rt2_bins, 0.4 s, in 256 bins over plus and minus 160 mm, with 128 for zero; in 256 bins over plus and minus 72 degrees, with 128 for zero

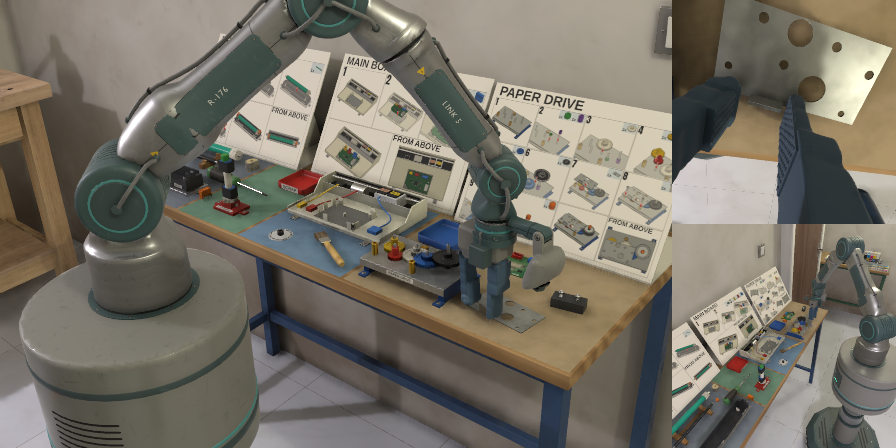R 259 -516 22, 0 -1 -100, -51 -86 1, 34. Base. Camera -819 -651 741, 83 31 -46, 32 -94 -6

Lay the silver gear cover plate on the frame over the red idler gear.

0 129 129 123 128 128 128 159 128 128 128
